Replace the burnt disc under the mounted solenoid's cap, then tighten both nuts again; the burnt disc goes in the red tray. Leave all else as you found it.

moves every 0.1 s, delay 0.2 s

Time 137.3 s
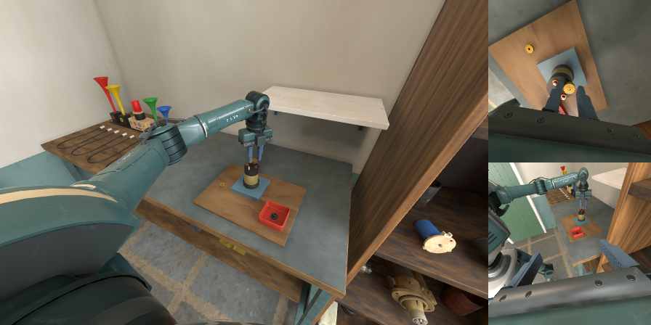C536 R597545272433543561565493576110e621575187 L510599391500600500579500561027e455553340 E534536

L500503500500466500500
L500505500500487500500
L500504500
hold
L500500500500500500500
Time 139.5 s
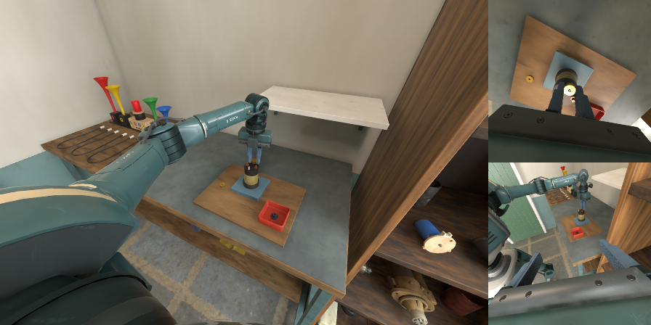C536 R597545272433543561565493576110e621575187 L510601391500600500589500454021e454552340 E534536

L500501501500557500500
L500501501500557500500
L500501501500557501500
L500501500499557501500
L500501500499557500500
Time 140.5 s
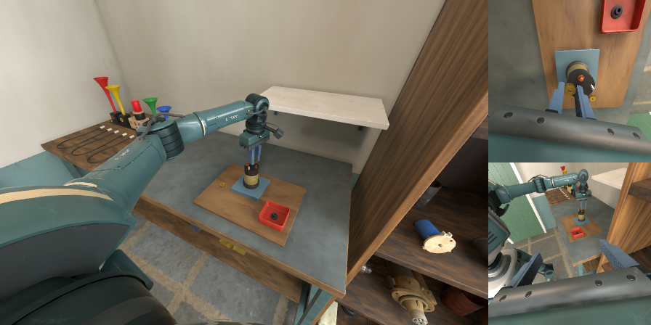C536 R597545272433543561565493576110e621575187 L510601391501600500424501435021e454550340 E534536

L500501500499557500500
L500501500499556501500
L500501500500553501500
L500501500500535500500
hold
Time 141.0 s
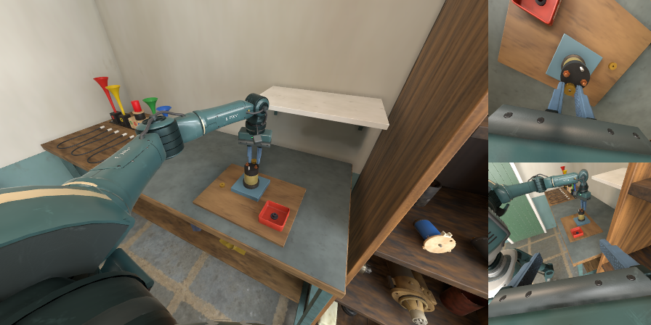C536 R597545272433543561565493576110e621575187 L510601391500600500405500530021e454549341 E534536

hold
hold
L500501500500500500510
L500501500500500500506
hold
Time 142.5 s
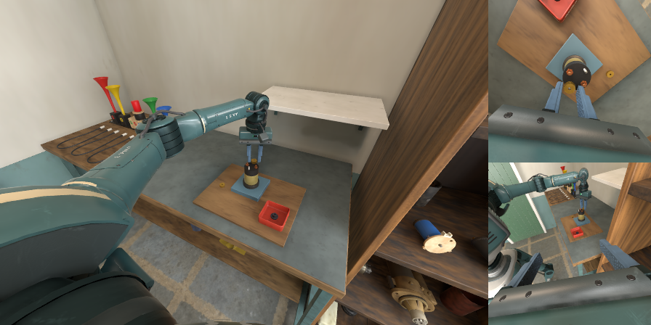C536 R597545272433543561565493576110e621575187 L510599391500600500401500490027e454549340 E534536

L500500500500443500500
L500500500500444500500
L501500500501443500500
L501500500501443500500
L500500500500443500500
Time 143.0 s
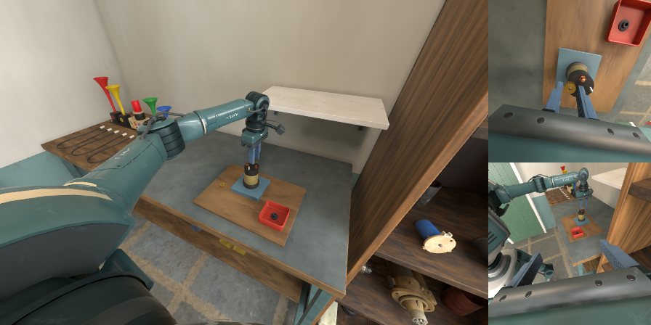C536 R597545272433543561565493576110e621575187 L510599391500600500467500406027e454550340 E534536

L500500500500442500500
L500500500501443500500
L500500500501443500500
L500500500501444500500e500505499
L500500500501444500500
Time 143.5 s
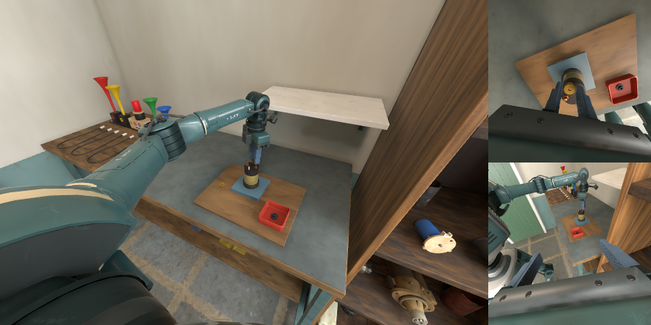C536 R597545272433543561565493576110e621575187 L510599391500600500564500423027e455551340 E534536

L500500500500443500500
L500500500500443499500
L500500500501443500500
L500500500501444500500
L500500500500444500500
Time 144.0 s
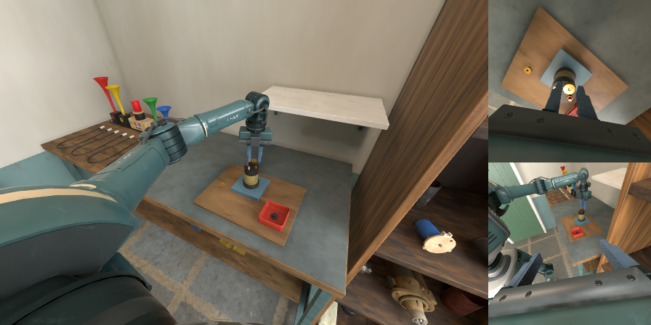C536 R597545272433543561565493576110e621575187 L510599391500600500600500504027e455553340 E534536

L500500500500443500500
L500500500500443500500
L500501500501455500500
L500504500500477500500
L500505500
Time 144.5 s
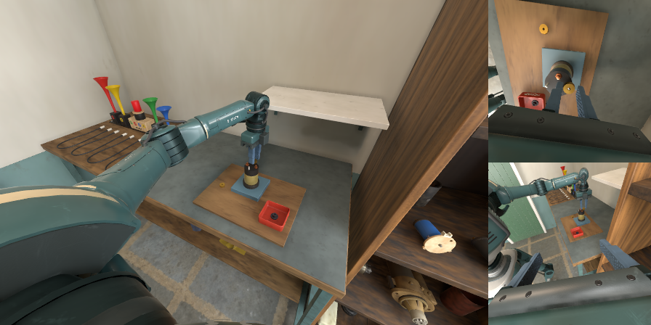C536 R597545272433543561565493576110e621575187 L510600391500600500545500589027e455554340 E534536

hold
hold
hold
L500500500500500500473
hold
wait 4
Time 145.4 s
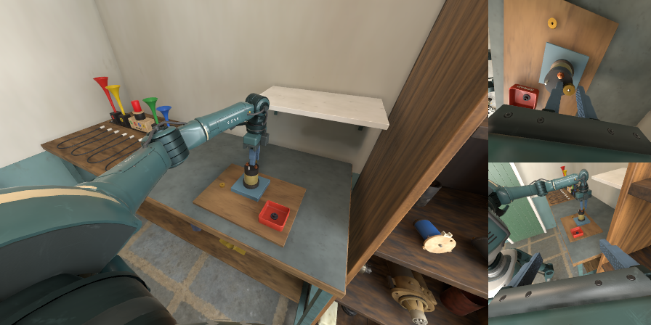C536 R597545272433543561565493576110e621575187 L510601391500600500540500592027e456555340 E534536

hold
hold
L500500501501512500500
L500500501500534500500
L500500501500551500500
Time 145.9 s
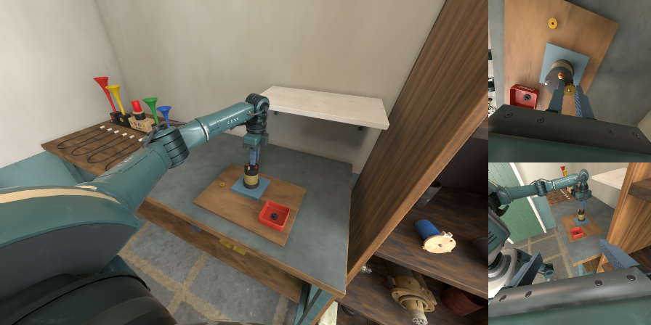C536 R597545272433543561565493576110e621575187 L510601391500600499541501591021e455555340 E534536

L500500501500557500500
L500500501500557500500
L500500501500556500500
L500500501499556500500
L500500501499557500500
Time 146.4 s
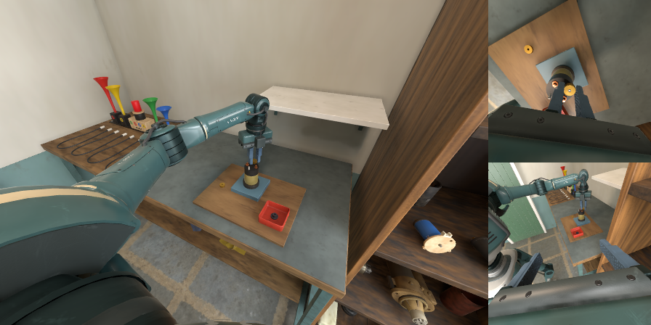C536 R597545272433543561565493576110e621575187 L510601391500600500597500523021e455553340 E534536

L500501501500557500500
L500501501500556500500
L500501501500557500500
L500501500500557500500
L500501500500556500500
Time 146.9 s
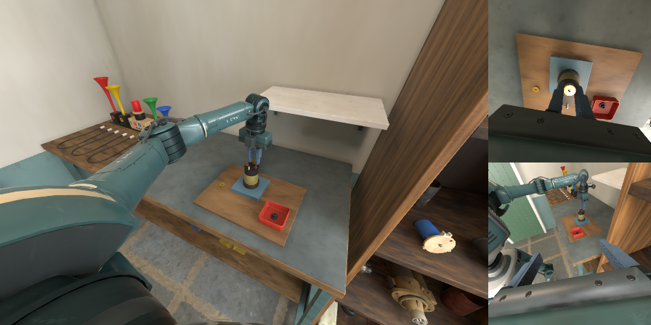C536 R597545272433543561565493576110e621575187 L510601391500600500570500429021e455552340 E534536

L500501500499557500500
L500501500499557500500
L500501500499558500500
L500501500499557501500
L500501500499556501500
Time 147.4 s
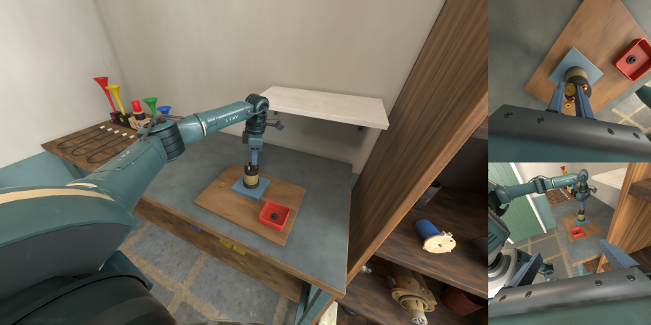C536 R597545272433543561565493576110e621575187 L510601391500600500486500401021e454551340 E534536

L500501500499557501500
L500501500499557500500
L500501500499557500500
L500501500499557501500
L500501500500557501500
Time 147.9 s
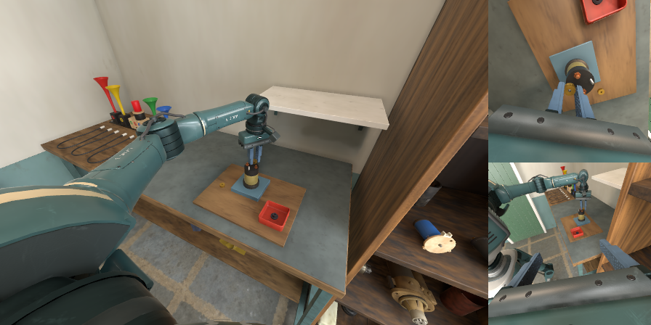C536 R597545272433543561565493576110e621575187 L510601391500600500405500470021e454550340 E534536

L500501500500557500500
L500501500500545500500
L500501500500523500500
hold
hold
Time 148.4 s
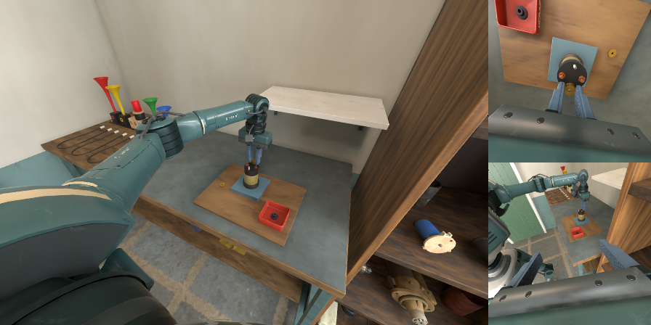C536 R597545272433543561565493576110e621575187 L510601391501600500417500556021e454549341 E534536

hold
L500501500500499501510
L500501500500499501506
hold
hold
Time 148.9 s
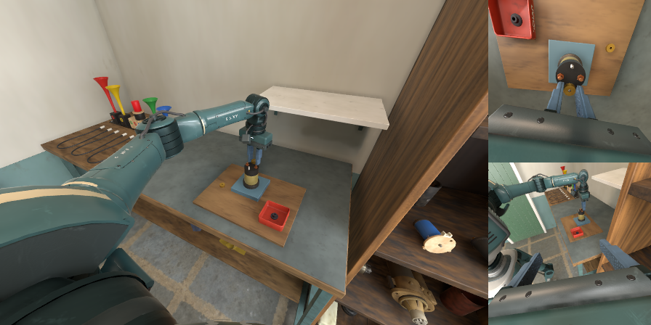C536 R597545272433543561565493576110e621575187 L510601391500600500419500558029e454549340 E534536

L500498500
L500495500
L500494500500488499500
L500497500500466499500
L500500500500450500500
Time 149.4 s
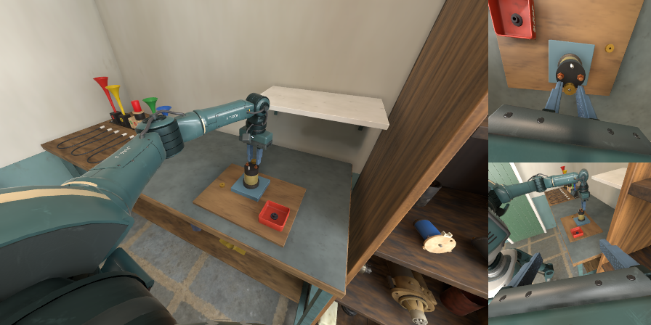C536 R597545272433543561565493576110e621575187 L510600391500600500415500553027e454548340 E534536

L500500500500444500500
L500500500500443500500
L500500500500444500500
L500500500501444500500
L500500500501443500500
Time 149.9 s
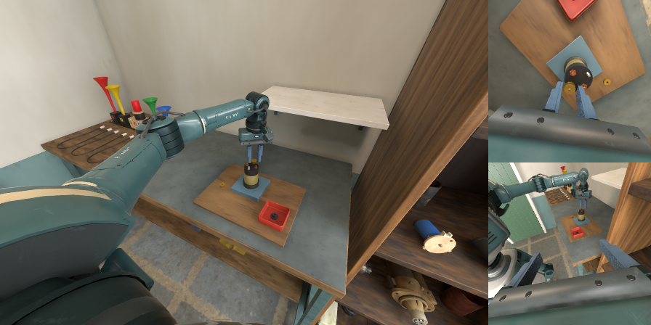C536 R597545272433543561565493576110e621575187 L510600391500600500408500460027e454549340 E534536

L500500500501443500500
L500500500500443500500
L500500500500443500500
L500500500501443500500
L501500500501444500500
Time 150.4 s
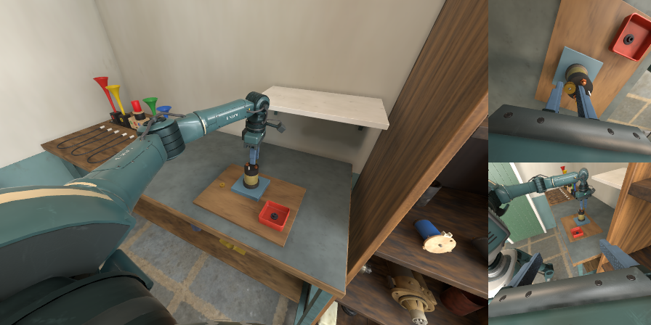C536 R597545272433543561565493576110e621575187 L510600391500600500477500403027e454550340 E534536

L500500500501443500500
L500500500500443500500
L500500500500443499500
L500500500501444500500
L500500500501443500500
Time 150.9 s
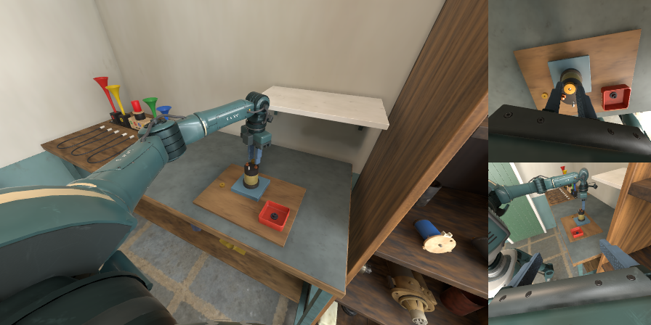C536 R597545272433543561565493576110e621575187 L510600391500600500578499437027e455551340 E534536

L500500500501443500500
L500500500500443500500
L500500500500443500500
L500500500501443500500
L500500500501443500500
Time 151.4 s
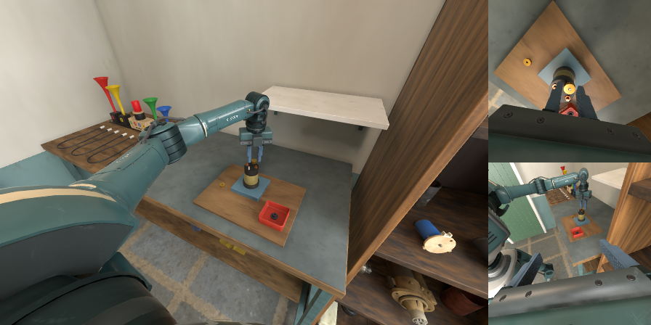C536 R597545272433543561565493576110e621575187 L510600391500600500594500534027e455553340 E534536

L500500500500442500500e503506499
L500502500500456500500
L500505500500478500500
L500505500
hold
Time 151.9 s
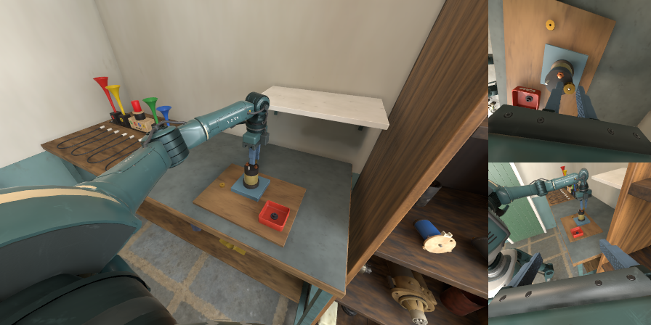C536 R597545272433543561565493576110e621575187 L510600391500600500540500592027e455555340 E534536

hold
L500500500500500500500
hold
L500500500500500500473
hold
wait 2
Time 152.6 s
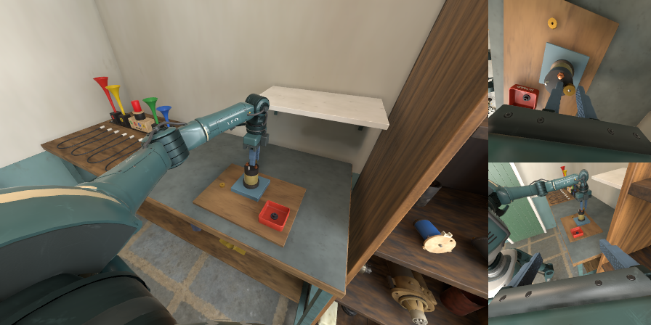C536 R597545272433543561565493576110e621575187 L510601391500600500540500592024e456555340 E534536

L500500500500511500500
L500500500500532500500
L500500500500547500500
L500500500500553500500
L500500500500553500500
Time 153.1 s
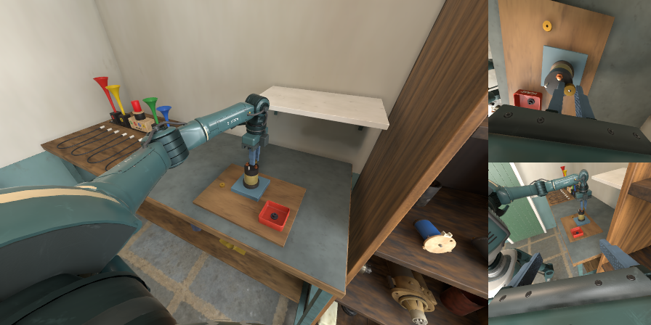C536 R597545272433543561565493576110e621575187 L510601391500600500557500582021e455555340 E534536

L500500500499553500500
L500500500499553500500
L500500500500553500500
L500500500500553500500
L500500500500553500500
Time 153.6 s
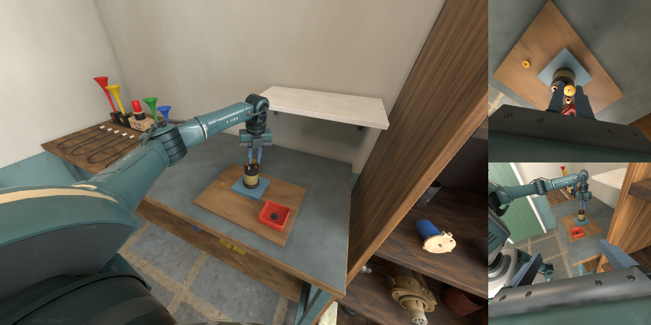C536 R597545272433543561565493576110e621575187 L510601391500600500600500501021e455553340 E534536

L500500500499553501500
L500500500499553501500
L500500500500553500500
L500500500500554500500
L500500500500553500500
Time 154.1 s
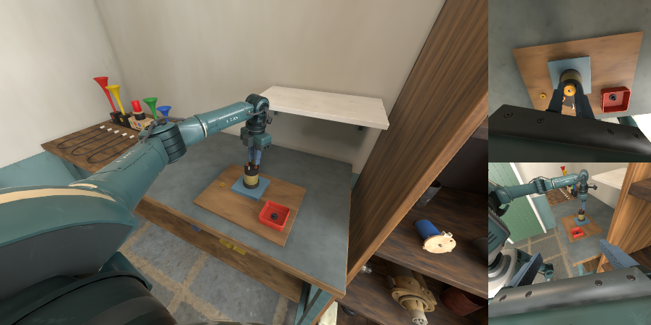C536 R597545272433543561565493576110e621575187 L510601391500600500559500419021e455552340 E534536

L500500500500553500500
L500500500499553500500
L500500500499553500500
L500500500499554500500
L500500500499553501500
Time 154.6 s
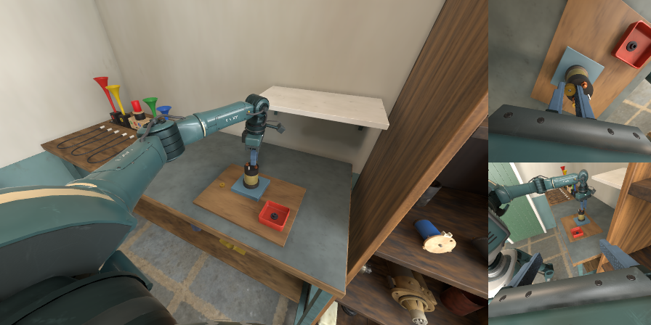C536 R597545272433543561565493576110e621575187 L510601391500600500458500409021e454551340 E534536

L500500500499554501500
L500500500500554500500
L500500500500550500500
L500500500500545500500
L500500500499538501500
